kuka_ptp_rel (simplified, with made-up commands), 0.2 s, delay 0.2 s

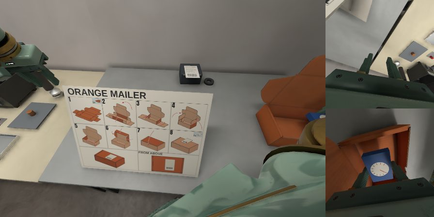R joints 79 128 -98 80 145 -84 -85, 97 -706 103, 11 15 -98, -80 61 1, 62. L joints 102 23 -74 72 116 -113 64, 645 132 233, 24 -9 -97, 34 94 -1, 40. Torso joints 252. Base. Camera 169 -38 501, 55 -31 -77, -49 -87 0

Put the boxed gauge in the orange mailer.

R: PTP_REL {A1 3.45, A2 -2.11, A3 -5.86, A4 -2.15, A5 -0.95, A6 3.69, A7 -2.52}
R: GRIP(60.5)
